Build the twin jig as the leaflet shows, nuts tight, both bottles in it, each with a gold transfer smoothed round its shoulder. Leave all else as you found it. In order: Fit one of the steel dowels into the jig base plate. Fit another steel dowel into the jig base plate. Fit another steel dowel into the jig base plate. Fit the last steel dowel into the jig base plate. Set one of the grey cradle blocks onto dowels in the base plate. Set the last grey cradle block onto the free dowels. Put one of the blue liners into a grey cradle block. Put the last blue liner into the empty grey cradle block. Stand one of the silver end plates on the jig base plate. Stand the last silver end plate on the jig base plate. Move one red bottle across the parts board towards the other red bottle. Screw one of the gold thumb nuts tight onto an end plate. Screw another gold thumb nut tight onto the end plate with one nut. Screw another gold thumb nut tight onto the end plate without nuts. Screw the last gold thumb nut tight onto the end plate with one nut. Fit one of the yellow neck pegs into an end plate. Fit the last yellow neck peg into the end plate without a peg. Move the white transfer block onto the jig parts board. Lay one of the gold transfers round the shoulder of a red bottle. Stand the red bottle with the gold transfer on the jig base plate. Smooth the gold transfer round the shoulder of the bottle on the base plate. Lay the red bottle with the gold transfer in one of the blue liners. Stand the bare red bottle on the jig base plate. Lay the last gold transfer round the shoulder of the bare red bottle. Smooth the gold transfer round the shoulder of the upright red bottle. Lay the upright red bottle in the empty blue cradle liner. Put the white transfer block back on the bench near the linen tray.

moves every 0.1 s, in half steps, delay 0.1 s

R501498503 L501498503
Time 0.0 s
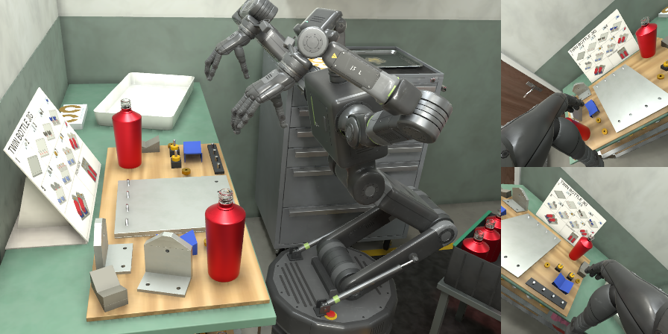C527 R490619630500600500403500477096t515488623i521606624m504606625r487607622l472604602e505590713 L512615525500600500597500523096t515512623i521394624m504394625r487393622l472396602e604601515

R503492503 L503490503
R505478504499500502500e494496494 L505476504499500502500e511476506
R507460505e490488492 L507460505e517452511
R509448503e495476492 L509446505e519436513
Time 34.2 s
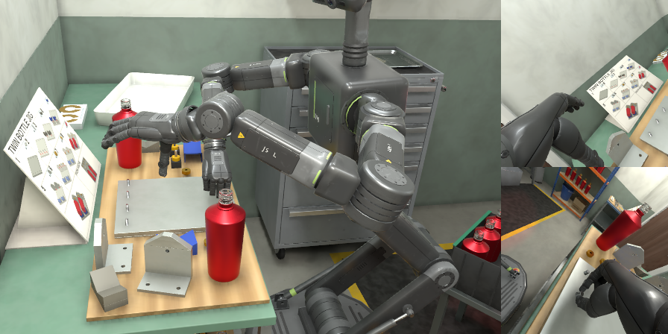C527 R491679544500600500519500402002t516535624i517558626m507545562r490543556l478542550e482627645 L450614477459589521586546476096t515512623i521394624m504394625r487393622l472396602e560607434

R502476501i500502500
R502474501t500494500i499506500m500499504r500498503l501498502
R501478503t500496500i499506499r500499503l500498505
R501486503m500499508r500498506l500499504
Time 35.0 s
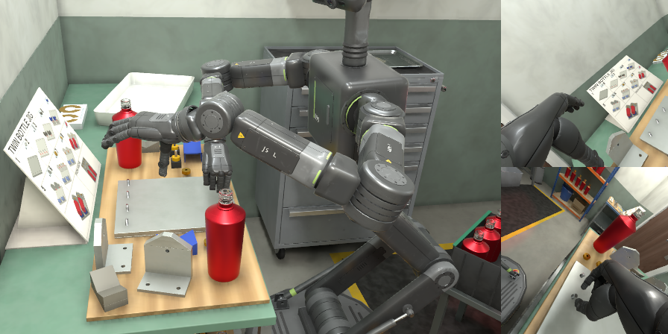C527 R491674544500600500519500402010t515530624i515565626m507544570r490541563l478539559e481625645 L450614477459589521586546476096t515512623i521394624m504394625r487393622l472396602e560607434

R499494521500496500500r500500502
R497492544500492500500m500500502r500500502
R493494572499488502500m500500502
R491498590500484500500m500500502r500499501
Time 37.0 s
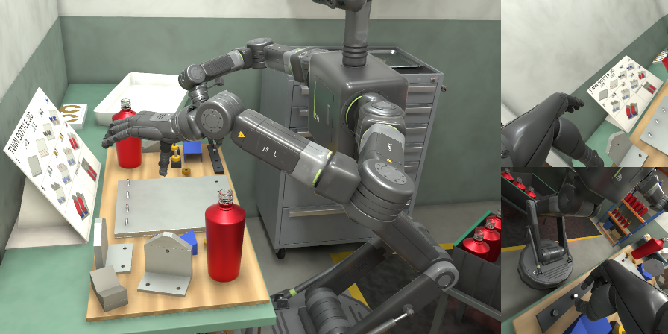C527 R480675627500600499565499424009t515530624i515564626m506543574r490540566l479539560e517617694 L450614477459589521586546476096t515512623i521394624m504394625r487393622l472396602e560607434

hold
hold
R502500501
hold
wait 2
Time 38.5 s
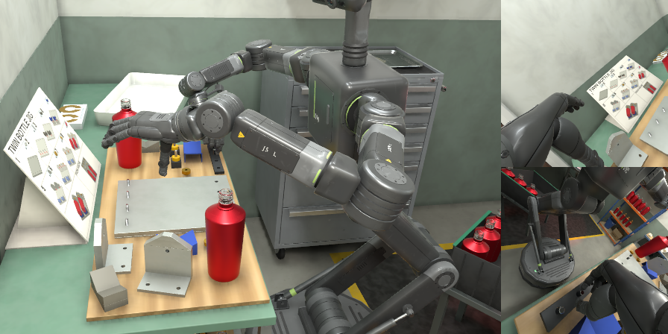C527 R480681627500600500565500424009t515530624i515564626m506543574r490540566l479539560e517618693 L450614477459589521586546476096t515512623i521394624m504394625r487393622l472396602e560607434

Rt500505500i501493500
hold
Rt499504500i500493500
Rt499504500i500493500
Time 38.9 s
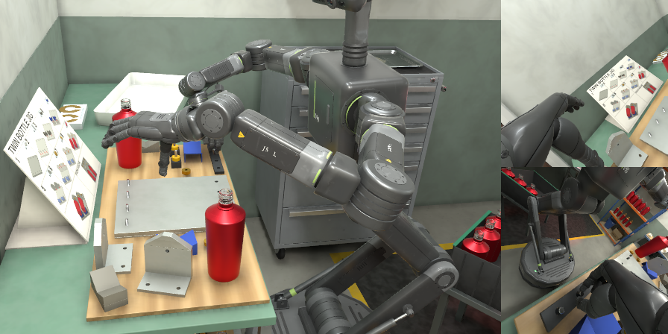C527 R480681627500600500565500424002t515534624i516558626m506543574r490540566l479539560e517618693 L450614477459589521586546476096t515512623i521394624m504394625r487393622l472396602e560607434

Rt500504500i500498499
Rt501505498i502492497m500500499l500500499
Rt501511496i502487495m500500497r500500497l500500497
Rt502515494i503482493
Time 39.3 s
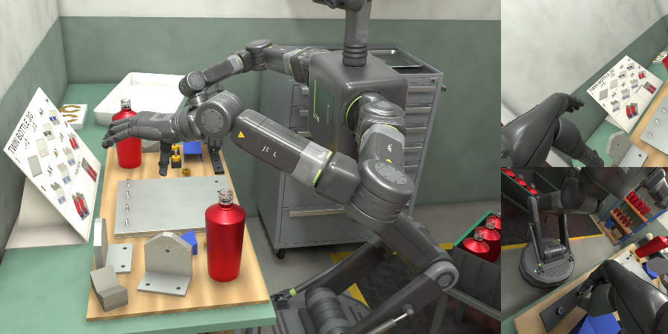C527 R480681627500600500565500424000t515535624i516556626m506543573r490540565l479539559e517618693 L450614477459589521586546476096t515512623i521394624m504394625r487393622l472396602e560607434

Rm500500497r500500497l501500497
Ri503482493m500500497r500500497l501501498
Rm500500497r500500497l501501498
Rm500500497r500500497l500500498
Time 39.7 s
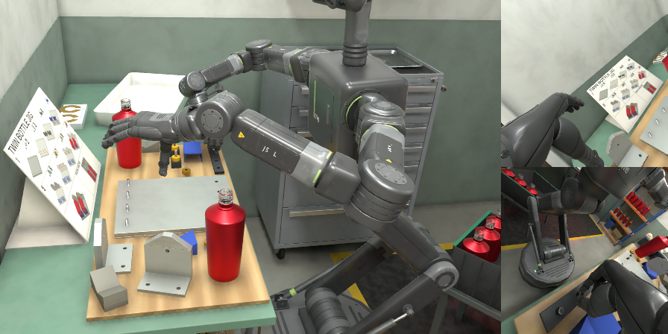C527 R480681627500600500565500424000t515536624i516556626m506543569r491540561l479540555e517618693 L450614477459589521586546476096t515512623i521394624m504394625r487393622l472396602e560607434

R502494501
R502478501m500500497r500501497l500500498
R501464496500498500500
R505464470501488498500m500500497l500501498
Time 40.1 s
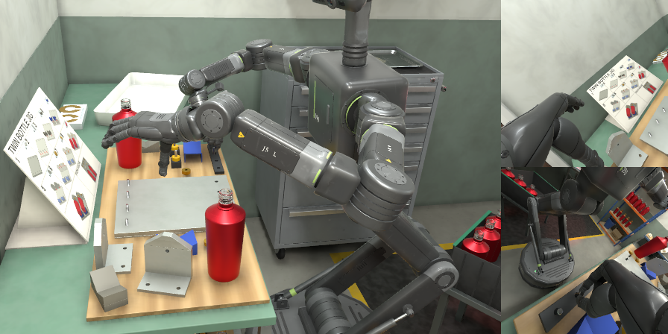C527 R480677627500600500566500425000t515536624i516555626m506543566r491541558l479540553e517617693 L450614477459589521586546476096t515512623i521394624m504394625r487393622l472396602e560607434

R507476439501478498500t502515495r499501499
R510486414500470500500
R512492402500466500500i503484494m500501498r499501499l500501499e428514440
R513494399500464500500e424512428
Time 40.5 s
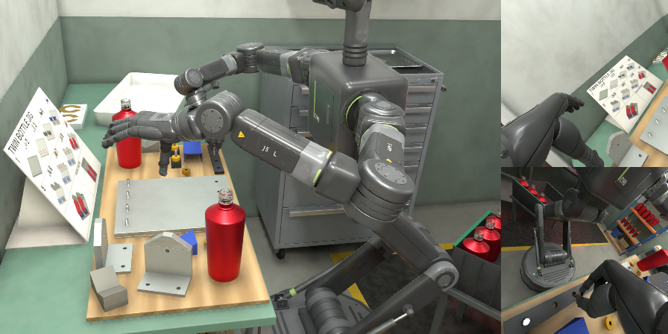C527 R482674610500600500579500439000t515535624i516555626m506544564r490541557l478541552e504620684 L450614477459589521586546476096t515512623i521394624m504394625r487393622l472396602e560607434

R511496400500464500500e426512418
R513496400500466500500r500502499
R513496399499466502500
R513496399499464502500
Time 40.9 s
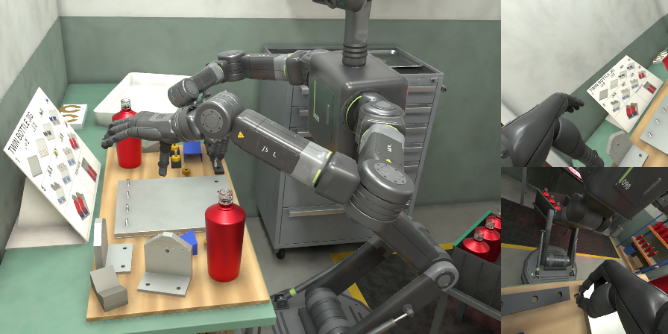C527 R484673589500600501592500462000t515536624i517555626m506545563r490543556l478542551e489623664 L450614477459589521586546476096t515512623i521394624m504394625r487393622l472396602e560607434

R512494402500464500500e450504392
R513494407498466499500e459500391
R512496415497470501500e469500397
R510500438499478502500
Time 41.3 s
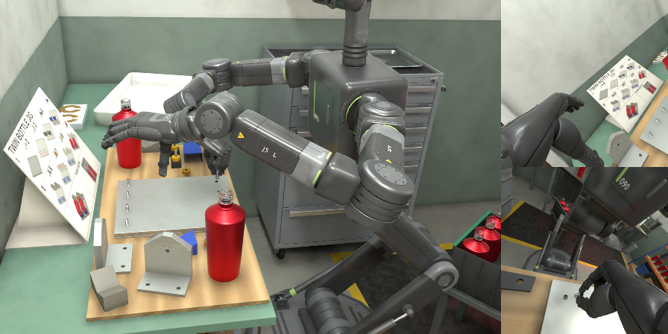C527 R487673568500600500599500486000t515536624i517555626m506545563r490543556l478542551e480624642 L450614477459589521586546476096t515512623i521394624m504394625r487393622l472396602e560607434

R505502462500486500500
R504502484
R502502494498496499500
hold
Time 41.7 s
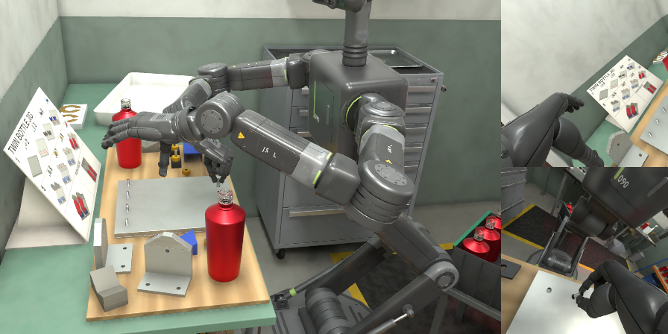C527 R487673563500600500600500493000t515536624i517555626m506545563r490543556l478542551e479624635 L450614477459589521586546476096t515512623i521394624m504394625r487393622l472396602e560607434

R502498501499500502500
hold
hold
hold
R503510503
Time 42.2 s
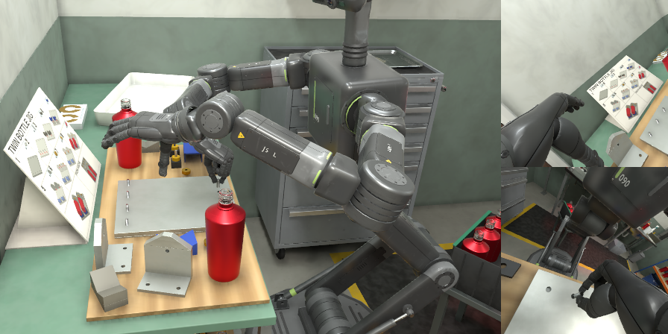C527 R487673562499600500600501493000t515536624i517555626m506545563r490543556l478542551e479624635 L450614477459589521586546476096t515512623i521394624m504394625r487393622l472396602e560607434

R504520501498500499500
R504520501
R501514503
R501506503t503515495
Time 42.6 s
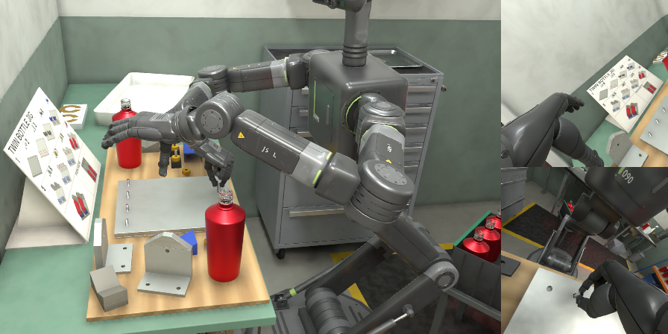C527 R488677562500600500600500493000t515536624i517555626m506545563r490543556l478542551e480627635 L450614477459589521586546476096t515512623i521394624m504394625r487393622l472396602e560607434

hold
hold
hold
R501494503
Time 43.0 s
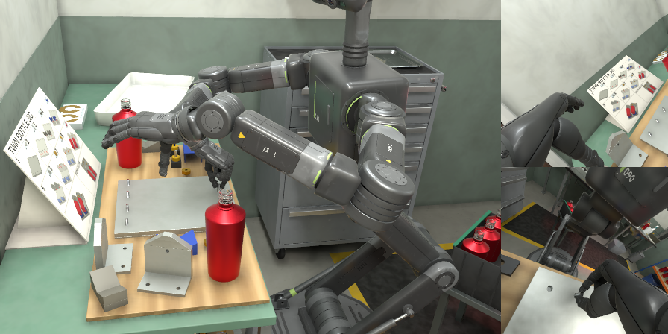C527 R488677562500600499600500493000t515536624i517555626m506545563r490543556l478542551e480627635 L450614477459589521586546476096t515512623i521394624m504394625r487393622l472396602e560607434

R501486503
R501486503
hold
R501496503
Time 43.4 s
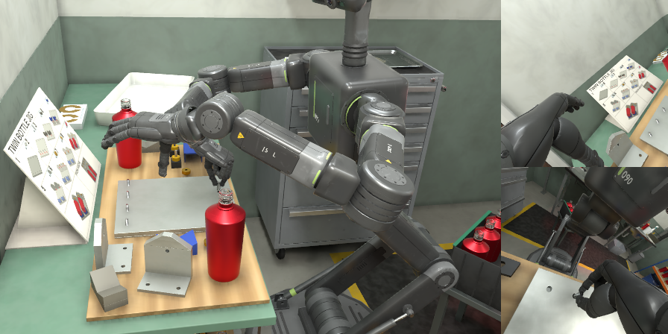C527 R488676562500600500600500493000t516536624i517555626m506545563r490543556l478542551e479626635 L450614477459589521586546476096t515512623i521394624m504394625r487393622l472396602e560607434

hold
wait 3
R503494503
R503490503498500499500
R503494503492500499500
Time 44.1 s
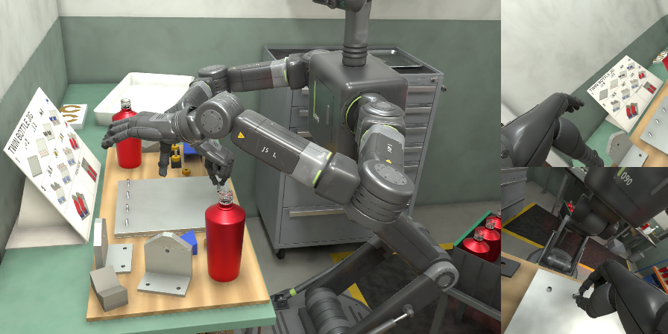C527 R488675563500600499600500493000t516536624i517555626m506545563r490543556l478542551e479626635 L450614477459589521586546476096t515512623i521394624m504394625r487393622l472396602e560607434

R505502504490500498500
R504508506490500498500
R503508503490500498500
R503510503
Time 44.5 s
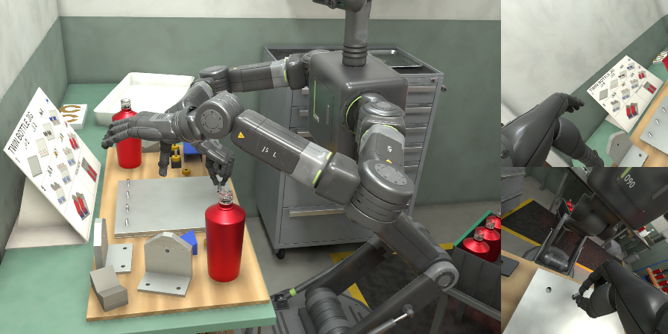C527 R488676563501600492600498493000t516536624i517555626m506545563r490543556l478542551e481628639 L450614477459589521586546476096t515512623i521394624m504394625r487393622l472396602e560607434

R501510503
R501506503
hold
hold
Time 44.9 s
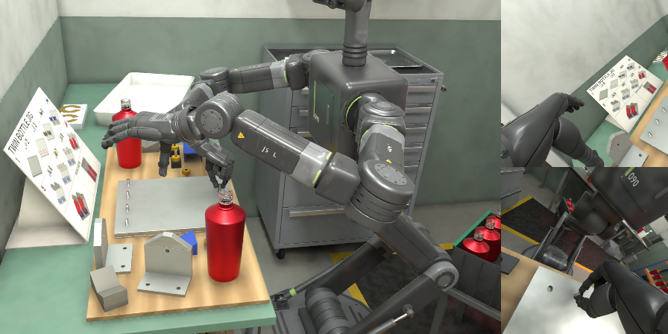C527 R488678563501600491600498493000t516536624i517555626m506545563r490543556l478542551e481629639 L450614477459589521586546476096t515512623i521394624m504394625r487393622l472396602e560607434

hold
R502506501e498496499
R502512501
hold
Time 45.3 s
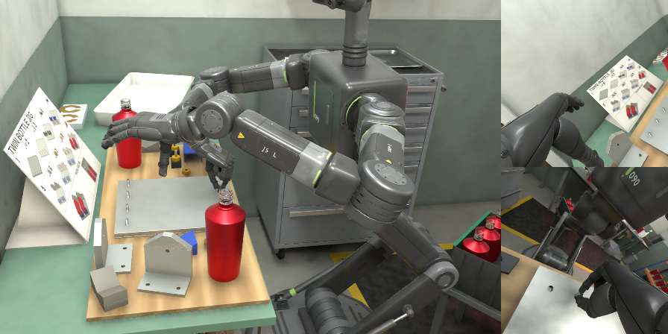C527 R488679563501600491600498493000t516536624i517555626m506545563r490543556l478542551e481628639 L450614477459589521586546476096t515512623i521394624m504394625r487393622l472396602e560607434

hold
hold
Rt502508498i501492497
Rt500501500i500500501
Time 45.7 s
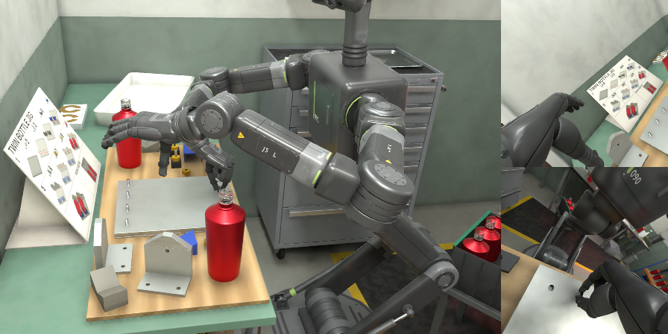C527 R488679563501600491600498493000t516535624i517555626m506545563r490543556l478542551e481629639 L450614477459589521586546476096t515512623i521394624m504394625r487393622l472396602e560607434

R501496503t500499500i500501500
R501494503t500499500i500501500
R501486503t500498500i500502499
R501478503t500498499i499505499
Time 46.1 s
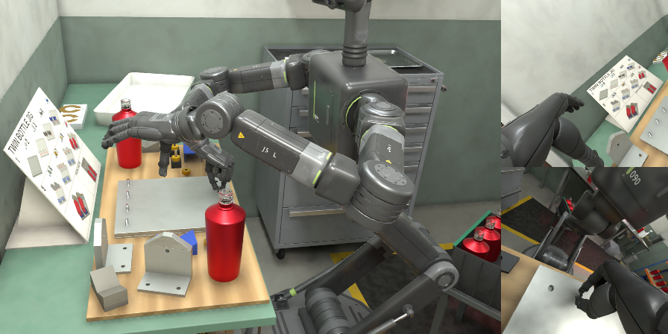C527 R488678563501600491600498493003t516532625i517555626m506545563r490543556l478542551e481628639 L450614477459589521586546476096t515512623i521394624m504394625r487393622l472396602e560607434

R501474503t500494499i499512498m500499504r500498504l500499503
R502476501i499510498m500498507r500499503
Rt500498501i499506500m500499505r500498507l501498506
R501494503t499502501r500499504l500499503
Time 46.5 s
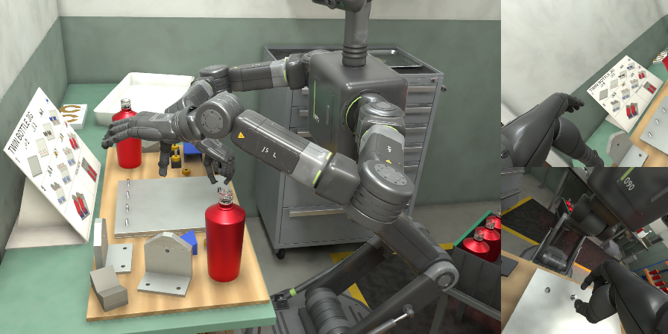C527 R488674563501600491600498493012t516527624i516565625m506543568r490542560l478540555e480626639 L450614477459589521586546476096t515512623i521394624m504394625r487393622l472396602e560607434

R501498503m500500502r500500504l500500503
Rr500500502l500500502
Rm500500502r500500502
R502498505m500500502r500500502
R500496523499504502500m500500502r500500502l501500501
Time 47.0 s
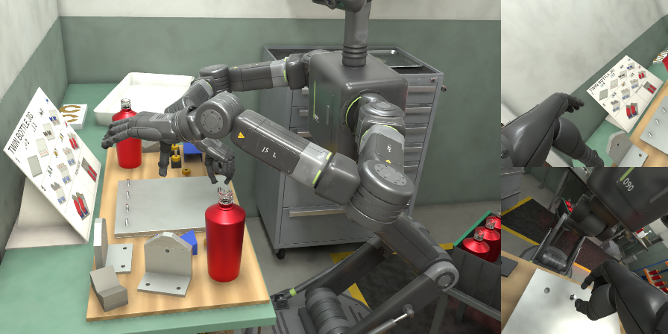C527 R488674563501600491600498493009t515529625i515565626m506543571r490541565l478540558e480626639 L450614477459589521586546476096t515512623i521394624m504394625r487393622l472396602e560607434

R496492547500508500500m500500502r500499501
R490494575503514499500m500500502
R489496596503518499500m500501502l500499501e529488589
R486498608504522499500e540484602
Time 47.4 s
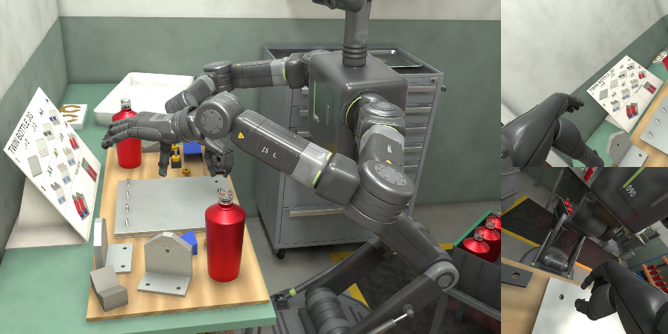C527 R486673577501600492599498484010t515529625i515565626m507543573r490540566l479539559e484625653 L450614477459589521586546476096t515512623i521394624m504394625r487393622l472396602e560607434

R488498610504522499500e545484597
R488498610504522499500
R486498610504522499500
R485498612504522499500
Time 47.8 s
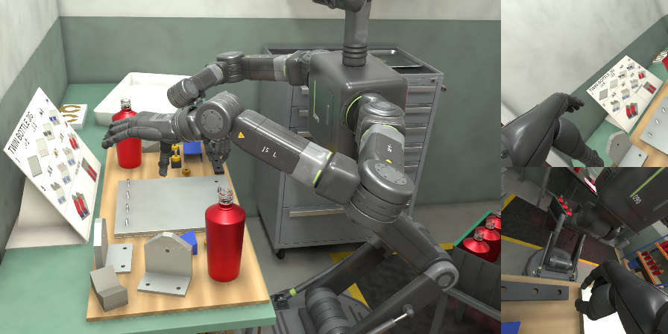C527 R483673600500600495595499468010t515529625i515565626m507543574r490540566l478539560e495622674 L450614477459589521586546476096t515512623i521394624m504394625r487393622l472396602e560607434

R488498610504520499500
R488498610504520499500e563480566
R486498608504522499500e560476556
R485498605504522499500
